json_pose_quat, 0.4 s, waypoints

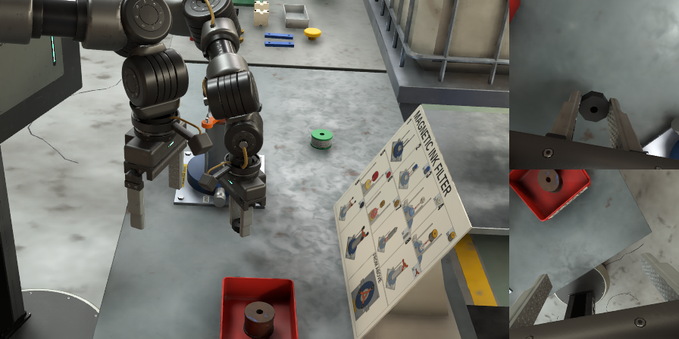R 564 -267 282, 0 0 -100, 0 -100 0, 110. L 595 7 65, 1 0 -100, -77 64 -1, 32. Base. Camera 1039 -1116 947, -30 80 -53, 92 38 5
{"right": {"position": [0.564, -0.267, 0.282], "rotation": [0.001, -1.000, 0.000, 0.001], "gripper": 0.110}, "left": {"position": [0.595, 0.007, 0.065], "rotation": [0.005, -0.427, 0.904, -0.003], "gripper": 0.032}, "base": [0.000, 0.000, 0.000]}

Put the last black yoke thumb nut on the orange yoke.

{"right": {"position": [0.563, -0.266, 0.283], "rotation": [0.000, -1.000, 0.000, 0.000]}, "left": {"position": [0.540, 0.066, 0.170], "rotation": [0.000, -0.735, 0.678, -0.001], "gripper": 0.001}}
